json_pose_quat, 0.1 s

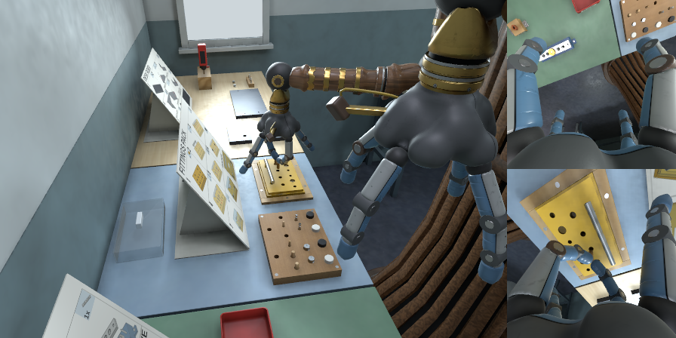R 445 -379 64, 0 0 -100, 21 -98 0, 2, tips 0 -10 163, 129 0 171, 0 11 164, -136 0 166. L 491 239 362, 0 0 -100, 26 -97 0, 195, tips 0 110 179, 110 0 179, 0 -110 179, -110 0 179. Base. Camera 785 516 672, -23 -80 -56, -96 28 -2
{"right": {"position": [0.445, -0.379, 0.064], "rotation": [0.001, 0.995, 0.104, -0.001], "gripper": 0.002, "thumb": [0.000, -0.010, 0.163], "index": [0.129, 0.000, 0.171], "middle": [0.000, 0.011, 0.164], "ring": [-0.136, 0.000, 0.166]}, "left": {"position": [0.491, 0.239, 0.362], "rotation": [0.002, 0.991, 0.131, -0.002], "gripper": 0.195, "thumb": [0.000, 0.110, 0.179], "index": [0.110, 0.000, 0.179], "middle": [0.000, -0.110, 0.179], "ring": [-0.110, 0.000, 0.179]}, "base": [0.000, 0.000, 0.000]}

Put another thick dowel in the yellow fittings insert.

{"right": {"position": [0.446, -0.378, 0.061], "gripper": 0.000, "thumb": [0.000, -0.007, 0.161], "index": [0.136, 0.000, 0.166], "middle": [0.000, 0.005, 0.160]}}
